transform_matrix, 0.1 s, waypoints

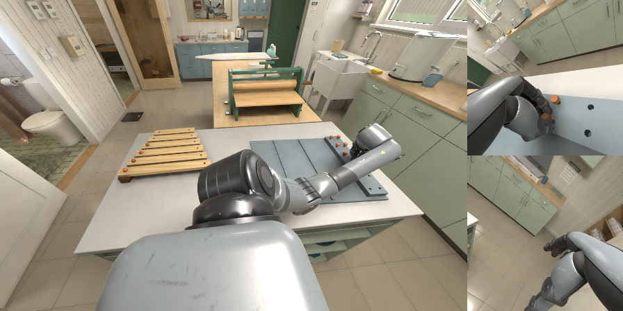R 586 -68 339, 0 0 -100, 100 0 0, 96, tips 17 -13 122, 29 106 123, 6 107 125, -18 107 121. L 676 502 64, 1 -1 -100, -75 -66 0, 8, tips 17 -36 123, 25 -59 124, 6 -61 124, -13 -41 62. Base. Head 83 45. Camera 60 81 587, 8 71 -70, 99 -12 0
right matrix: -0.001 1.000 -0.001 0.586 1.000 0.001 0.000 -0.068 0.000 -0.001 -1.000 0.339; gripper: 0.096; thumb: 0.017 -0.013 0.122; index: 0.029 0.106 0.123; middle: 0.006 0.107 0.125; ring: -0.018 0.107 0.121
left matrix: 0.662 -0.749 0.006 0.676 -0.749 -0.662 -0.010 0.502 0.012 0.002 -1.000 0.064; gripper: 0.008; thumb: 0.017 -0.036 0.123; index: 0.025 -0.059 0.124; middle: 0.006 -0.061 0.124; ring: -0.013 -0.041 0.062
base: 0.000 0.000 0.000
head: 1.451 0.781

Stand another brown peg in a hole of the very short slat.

right matrix: -0.001 1.000 -0.001 0.585 1.000 0.001 0.000 -0.068 0.000 -0.001 -1.000 0.339
left matrix: 0.661 -0.750 0.011 0.676 -0.750 -0.661 -0.008 0.502 0.013 -0.003 -1.000 0.077; gripper: 0.000; thumb: 0.018 -0.048 0.119; index: 0.024 -0.051 0.122; middle: 0.006 -0.054 0.121; ring: -0.013 -0.041 0.060
